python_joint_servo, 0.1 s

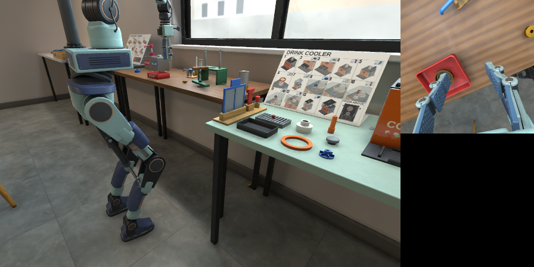R joints -26 32 8 103 -5 45 40, 450 262 923, 1 1 -100, -7 -100 -1, 70. Torso joints 362. Base. Camera -201 -1029 1036, 53 74 -42, 82 -58 0
arm.servo_j([-0.449, 0.561, 0.137, 1.794, -0.096, 0.782, 0.702])
arm.gripper.move(0.070)
torso.move(0.362)
base.move(0.000, 0.000, 0.000)

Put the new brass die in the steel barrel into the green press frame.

arm.servo_j([-0.343, 0.526, 0.131, 1.800, -0.085, 0.817, 0.586])
arm.gripper.move(0.078)
